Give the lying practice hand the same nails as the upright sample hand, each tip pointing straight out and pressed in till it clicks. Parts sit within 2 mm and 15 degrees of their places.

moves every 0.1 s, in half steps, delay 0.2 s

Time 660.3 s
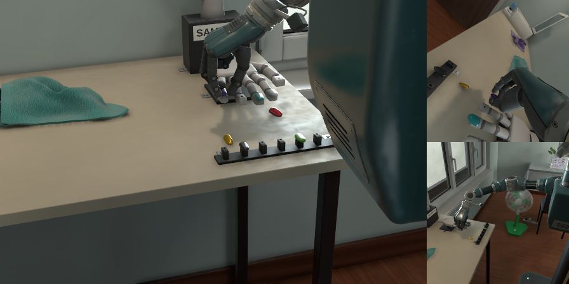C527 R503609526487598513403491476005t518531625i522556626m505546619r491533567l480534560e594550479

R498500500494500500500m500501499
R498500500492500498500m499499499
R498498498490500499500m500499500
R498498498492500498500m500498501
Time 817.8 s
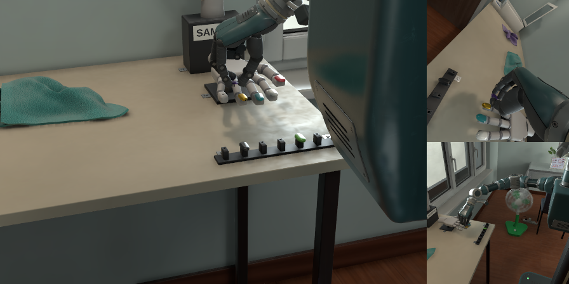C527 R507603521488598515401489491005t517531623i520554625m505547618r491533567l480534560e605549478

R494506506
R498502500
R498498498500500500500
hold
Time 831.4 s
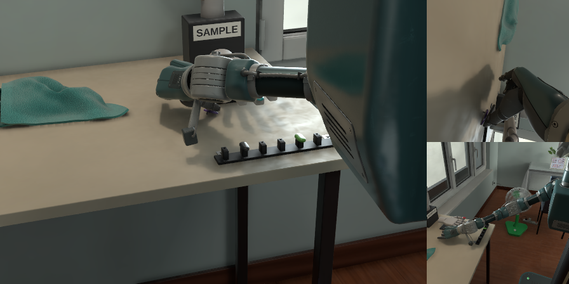C527 R485625546523560577408488537070t515488623i516602625m507543574r491540567l479539560e567583460

Rt501500499
hold
Rt502501500
Rt501500501
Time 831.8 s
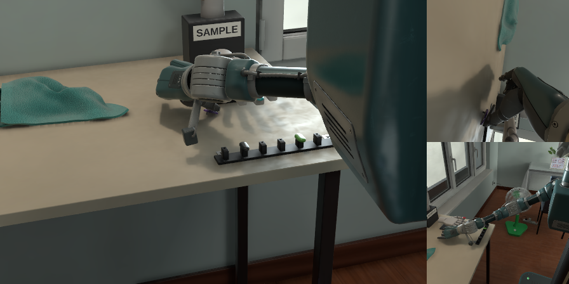C527 R485625546523560577408488537069t516488623i516602625m507543574r491540567l479539560e567583460

hold
hold
Rt499500500
hold
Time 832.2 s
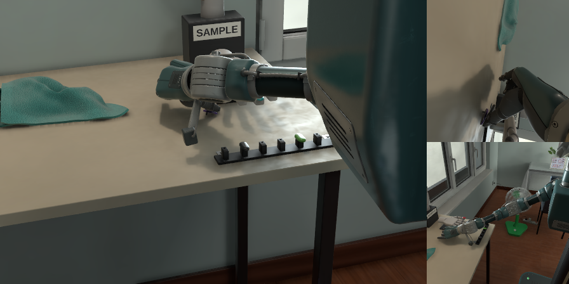C527 R485625546523560577408488537070t516488623i516602625m507543574r491540567l479539560e567583460

Rt499500500
hold
R496498496
R488498495e488486505
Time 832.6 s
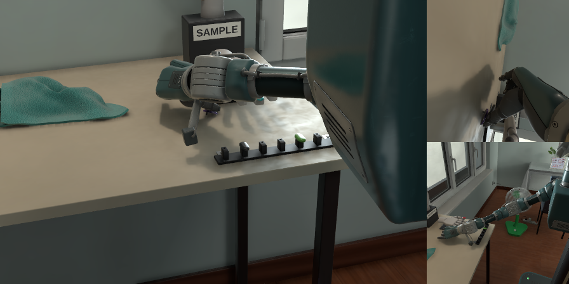C527 R485625546523560577408488537070t515488623i516602625m507543574r491540567l479539560e567583460

R482498495e480480505
R476498495e472478501
R468498494e462474500
R466498496e454472496
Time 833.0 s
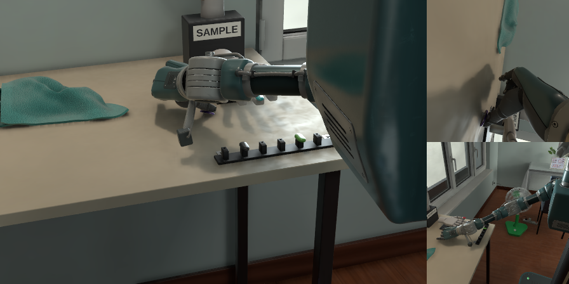C527 R482625546523560577408488537070t515488623i516602625m507543574r491540567l479538560e566581461

R466498496e454470492
R470498496e455476488
R474498495e459482486
R482498495e467488486
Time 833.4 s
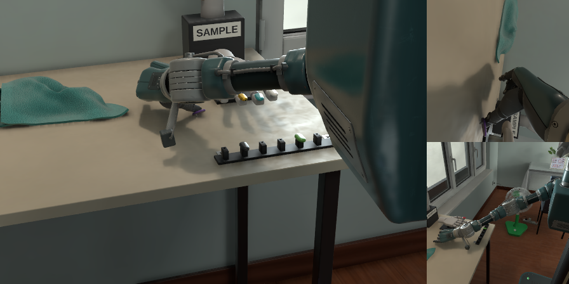C527 R475625545523560577408488537070t515488623i516602625m507543574r491540567l479539560e557576460

R488498497
hold
R500498496
hold
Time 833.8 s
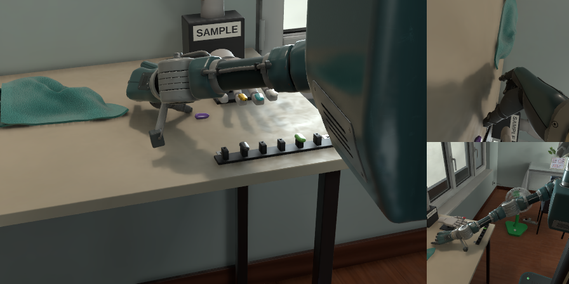C527 R471625545523560577408488537070t515488623i516602625m507543574r491540567l479539560e550573458

hold
hold
hold
hold
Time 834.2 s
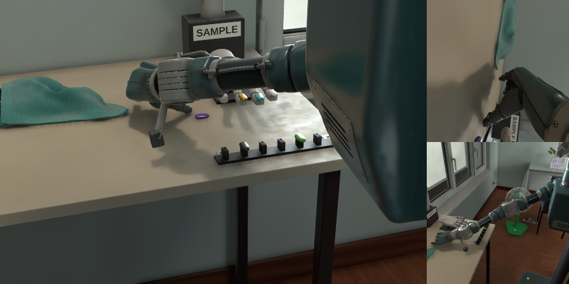C527 R471625545523560577408488537070t515488623i516602625m507543574r491540567l479539560e550573458

hold
hold
hold
hold
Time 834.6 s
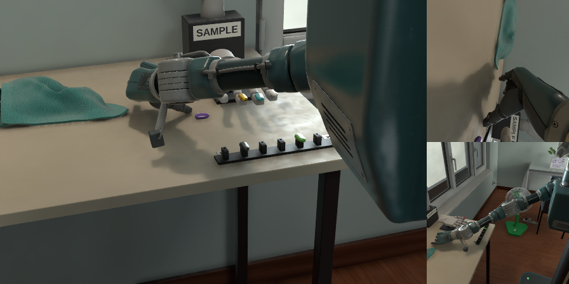C527 R471625545523560577408488537070t515488623i516602625m507543574r491540567l479539560e550573458

R502496498
hold
hold
hold
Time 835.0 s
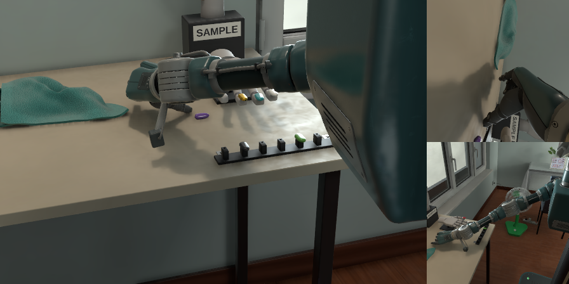C527 R471625545523560577408488537070t515488623i516602625m507543574r491540567l479539560e550573458

hold
hold
hold
hold
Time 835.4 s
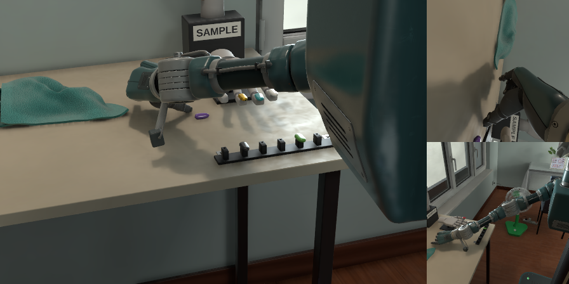C527 R471625545523560577408488537070t515488623i516602625m507543574r491540567l479539560e550573458

hold
R506496498492498504500
R514492499484496509500
R522490503477494513500e548488536
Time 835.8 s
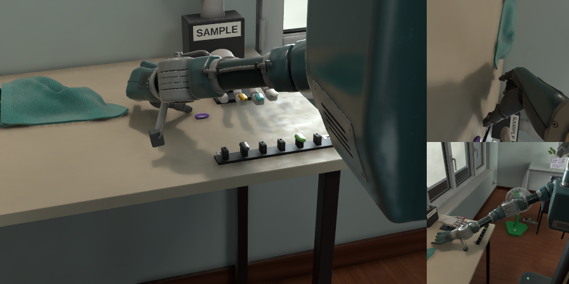C527 R471625545523560576408488537070t515488623i516602625m507543574r491540567l479539560e550573458

R526492503471492517500e554482539
R526492503467490520500e552476537
R524494501467492520500e544474532
R520494499467492518500
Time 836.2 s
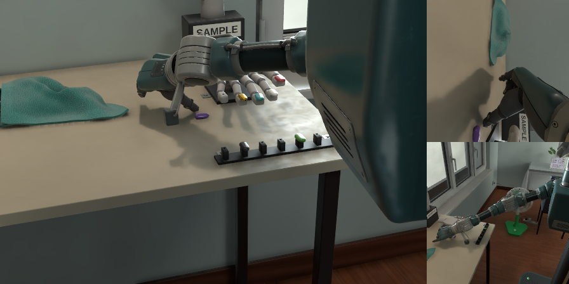C527 R475624545512575565408484535070t515488623i516602625m507543574r491540567l479539560e560571465

R518496497469492518500
R512496493473492515500
R509498490479494513500
R505498486
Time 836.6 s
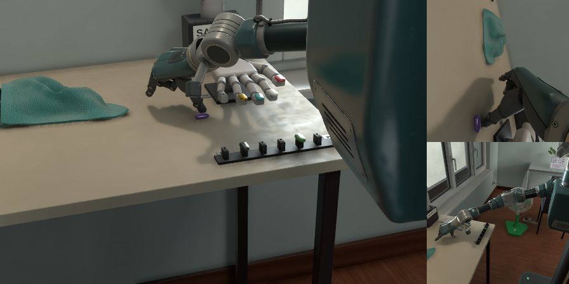C527 R479623545497589546408480533070t515488623i516602625m507543574r491540567l479539560e569567470

R505500482496500502500
R503498478
R503498478
R501500480
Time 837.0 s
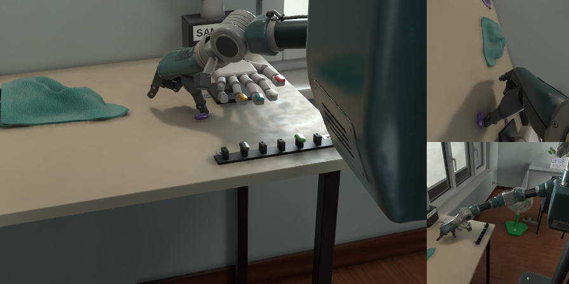C527 R480623542492592539408478533070t515488623i516602625m507543574r491540567l479539560e573567471

R497500484
R497500490
hold
hold
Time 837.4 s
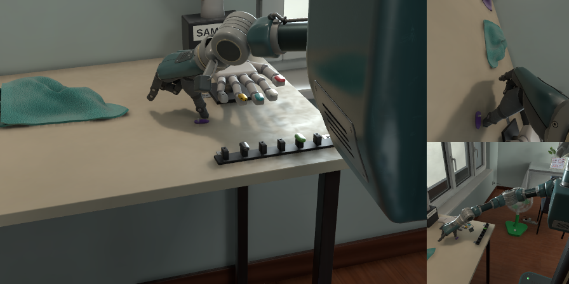C527 R480623539492592539408478533070t515488623i516602625m507543574r491540567l479539560e576568472

hold
R498496496t500505501i499495500
R496492494t500511501i499490500
R496490494t500511501i500491500
R498492494500502498500t500511500i500494498
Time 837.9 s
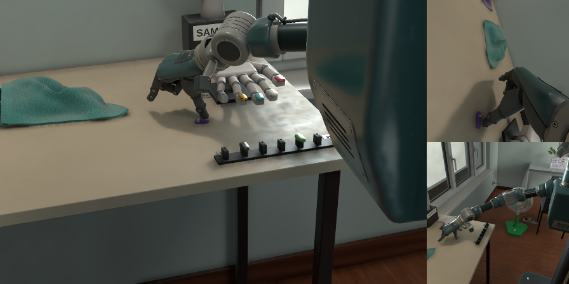C527 R480623539492592539408478533068t515489623i515600626m507543574r491540567l479539560e576568472

R500494494500504496500t500510495i500493490
R500496492500504496500t500512487i501489483
R502498492500504496500t501512483i501490484
R506498492502506494500t501509487i501491491
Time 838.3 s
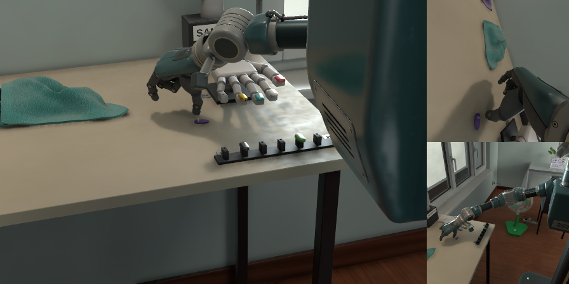C527 R479621538494592539408479534046t515504624i515587623m507543574r491540567l479539560e576568472

R508500492502506494500t501511493i501490497
R507502490500506494500t500510498i501489500
R510504492500506494500t501511499i501488500
R510502492500506494500i501490500
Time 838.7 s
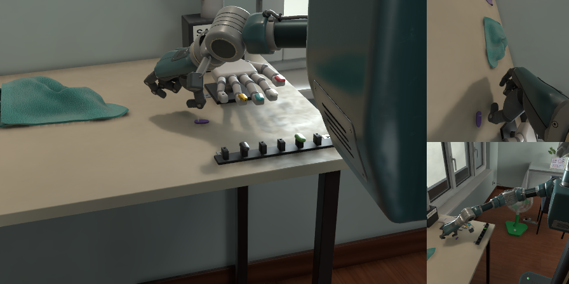C527 R481621536499592539409483538025t516518607i516573608m507543574r491540567l479539560e576568472

R510502492500506494500t501505500i501495500
R508502492500504492500t500505500i500497500
R508504492500504492500i500499500
R508502494500506494500t500498499i501496498m500500499r499501499l500501499
